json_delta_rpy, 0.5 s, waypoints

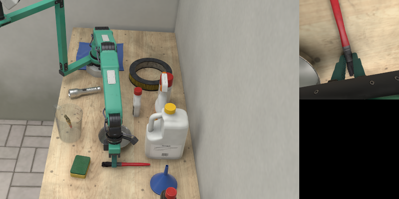R 541 -415 19, 15 -11 -98, 72 -67 19, 17. Camera 1293 -1175 1362, -46 58 -67, 73 68 9

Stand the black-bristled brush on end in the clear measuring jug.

{"arm": {"position": {"x": 0.0, "y": 0.1, "z": 53.0}, "rotation": {"roll": -0.1, "pitch": 0.0, "yaw": 0.0}, "grip": 0.00}}
